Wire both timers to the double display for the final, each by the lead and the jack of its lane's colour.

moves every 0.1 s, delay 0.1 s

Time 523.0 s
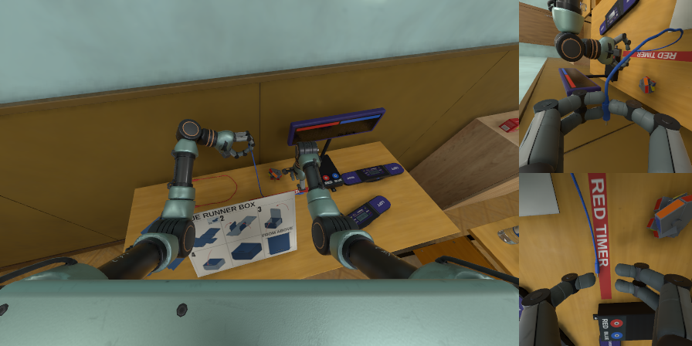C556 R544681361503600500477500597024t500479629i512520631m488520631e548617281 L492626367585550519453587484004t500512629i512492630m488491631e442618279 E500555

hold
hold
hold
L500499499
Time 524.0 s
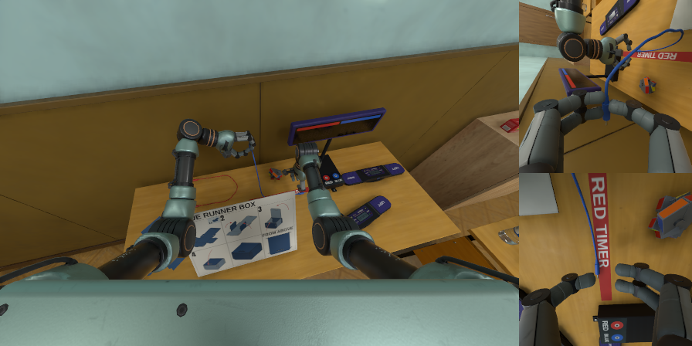C556 R545685360503600500477500597024t500479629i512520631m488520631e550617280 L492626367585550519453587484004t500512629i512492630m488491631e442618279 E500555

R514532492501502500500
R512530492
R509525493500502500500
R506519495500501500500
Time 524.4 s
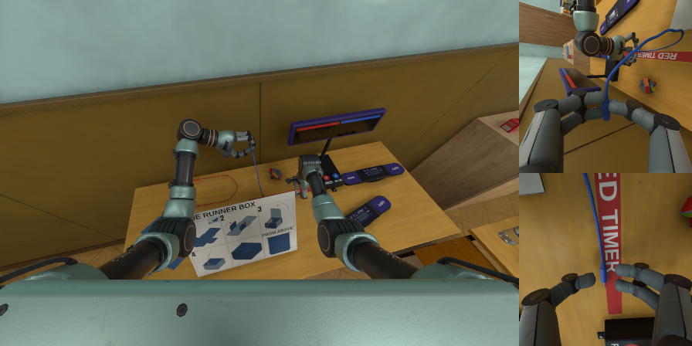C556 R550698357503600500479500598024t500479629i512520631m488520631e553618280 L492626367585550519453587484004t500512629i512492630m488491631e442618279 E500555

R503515498
R500508499
hold
hold
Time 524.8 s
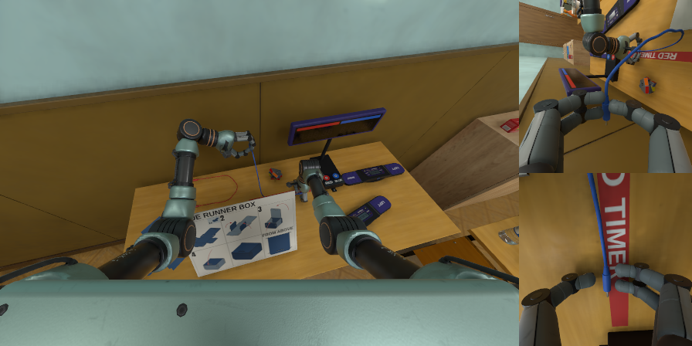C556 R551702357503600500480500598024t500479629i512520631m488520631e554617281 L492626367585550519453587484004t500512629i512492630m488491631e442618279 E500555

hold
hold
hold
R500498499
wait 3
R500500499
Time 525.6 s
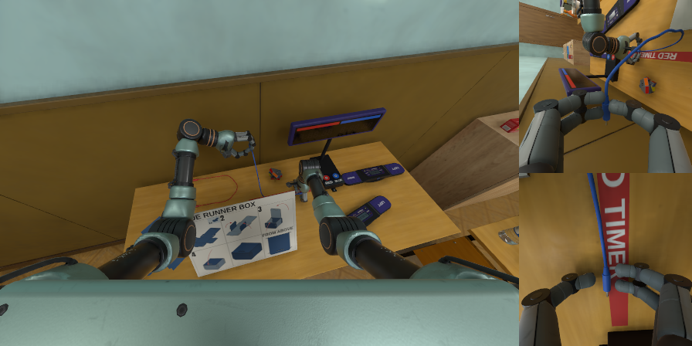C556 R551702357503600501480500598024t500479629i512520631m488520631e553617281 L492626367585550519453587484004t500512629i512492630m488491631e442618279 E500555

R500502499
R500503499
R500502499
Rt500505500i500496500m500495500
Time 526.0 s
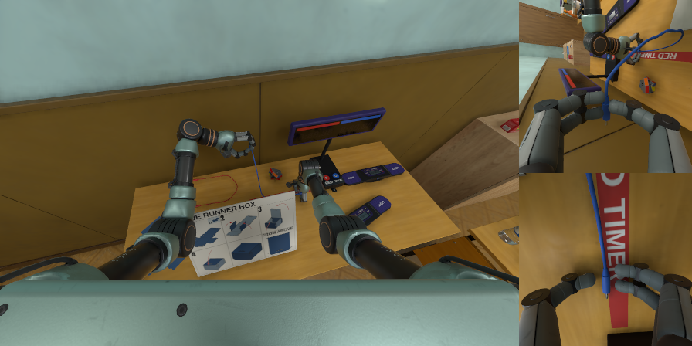C556 R551703357503600501480500598024t500479629i512519630m488519631e554617282 L492626367585550519453587484004t500512629i512492630m488491631e442618279 E500555

hold
R500500498t500505500m500495500
Ri500496501m500495500
Rt500503500i500496500m500495500
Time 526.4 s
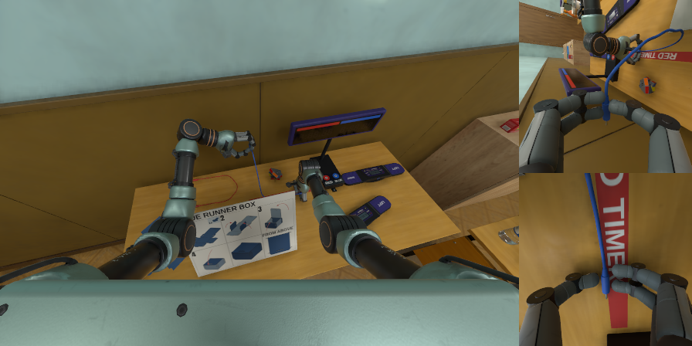C556 R551703357503600501480500598014t500484629i512515630m488514630e554617281 L492626367585550519453587484004t500512629i512492630m488491631e442618279 E500555

Ri500496500m500495500
Rt500503500i500496500m500495500
Rt500503500i500496501m500495500
Rt500499500i500496501m500501500
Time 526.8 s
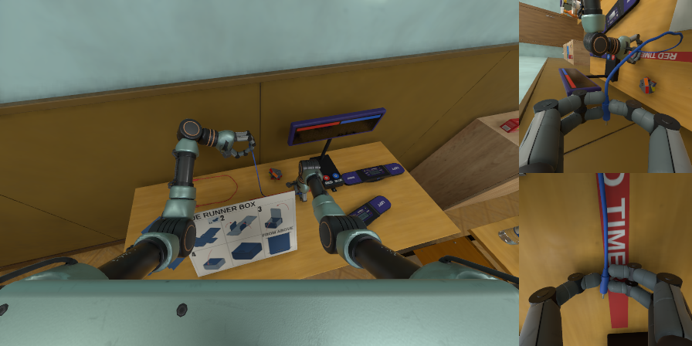C556 R551703357503600501480500598007t500486629i512511630m488509631e554617282 L492626367585550519453587484004t500512629i512492630m488491631e442618279 E500555

R500501498t500499500i500501500m500499500
R500501498t500502499i500499499m500497499
R500500498t500505498i500498499m500495498
Rt500506498i500497499m500495498
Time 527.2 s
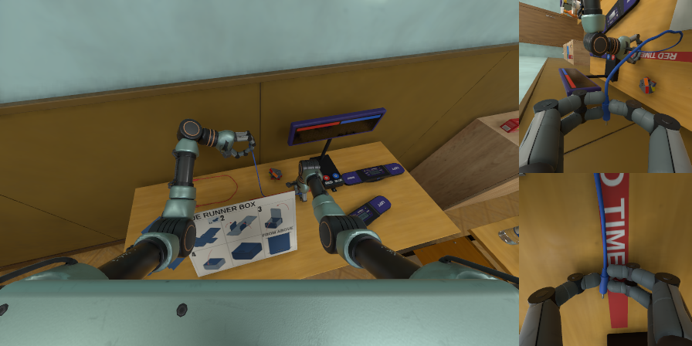C556 R551703357503600501480500598006t500486629i512510630m488509630e553617282 L492626367585550519453587484004t500512629i512492630m488491631e442618279 E500555

hold
Ri500497499
hold
Ri500496499m500495498
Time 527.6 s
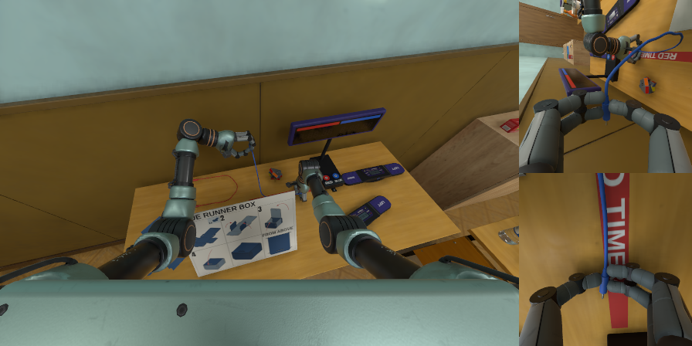C556 R551703357503600501480500598005t500487629i512510630m488509631e553617282 L492626367585550519453587484004t500512629i512492630m488491631e442618279 E500555

hold
hold
hold
R500495498t500507496i500495497m500493496 L492490498497493497500
R500489498t500508496 L484480497493486493500
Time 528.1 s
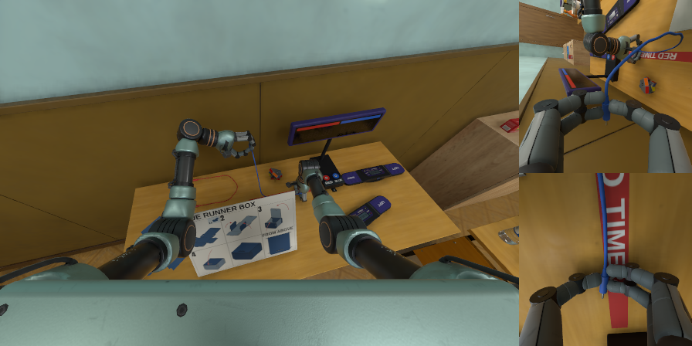C556 R551702356503600500480500598005t500487629i512509630m488508631e553617281 L490624367585549521454587481004t500512629i512492630m488491631e441619278 E500555

R499482499501499501500i500494497 L480476496490480489500
R499477498501498501500 L480476496488477485500
R498470497503493503500 L482478496487477483500
R496462496506486505500 L483479496487477481500
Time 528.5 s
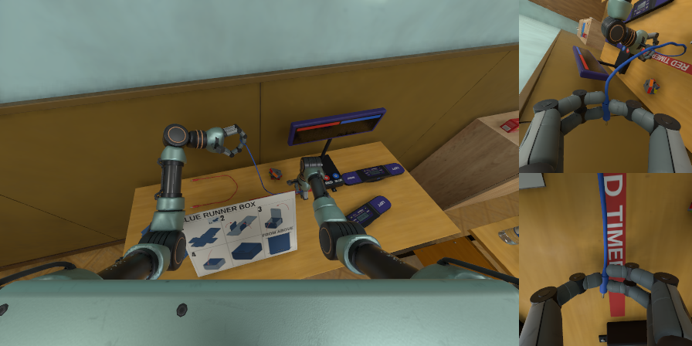C556 R550694356500600503475498597004t500488629i512509630m488508631e554620276 L483615366584538540481588456004t500512629i512492630m488491631e434623269 E500555

R494454494509480507500 L485480496487478480500
R492446493512476507500 L485481496488479480500
R490441491514475507500 L485481496489481479500
R488438490515474507500 L484481497489481477500
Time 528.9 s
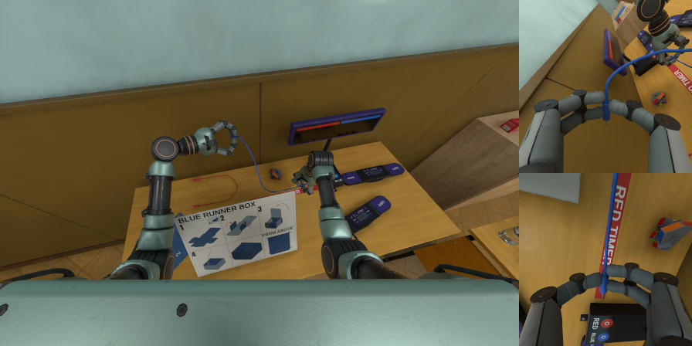C556 R547672354488598517448479583004t500488629i512509630m488508631e555626265 L476607366578523559521579442004t500512629i512492630m488491631e428627259 E500555

R486436490517473506500 L483480497490482475500
R485436490518474505500 L483478497491484476500
R485436490518475504500 L483478497493487479500
R486436490519476502500 L485480497495490483500
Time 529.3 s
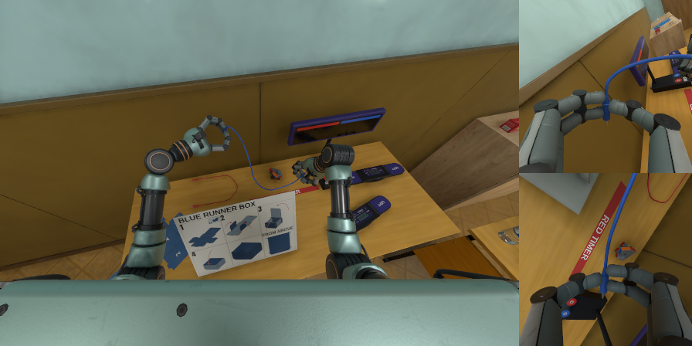C556 R540646351471590533425457550004t500488629i512509630m488508631e557628259 L468598365567507574558557442004t500512629i512492630m488491631e424628251 E500555

R486437490520477501500 L491488498497495490500
R485436490520478501500 L497494499499498496500
R486436491520479500500 L500499499
R487437491520481499500
